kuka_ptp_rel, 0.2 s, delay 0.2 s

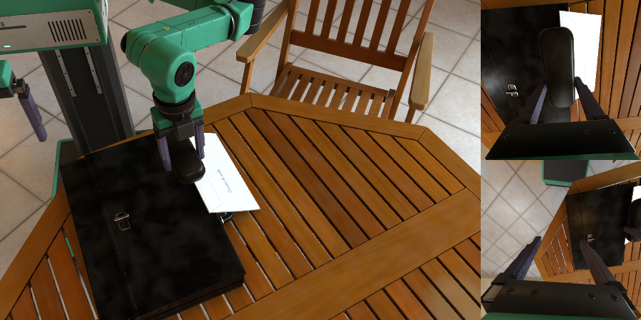R joints 124 14 -97 83 122 -96 68, 463 -2 981, 0 0 -100, 0 100 0, 80. L joints 72 65 -61 116 89 -105 66, 442 265 848, -1 0 -100, -28 96 1, 55. Torso joints 609. Camera 1025 280 1556, -62 10 -78, 16 99 0

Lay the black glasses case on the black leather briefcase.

L: PTP_REL {A1 -1.35, A2 -2.04, A3 -1.37, A4 -0.65, A5 -2.23, A6 1.56, A7 1.01}
L: GRIP(46.9)
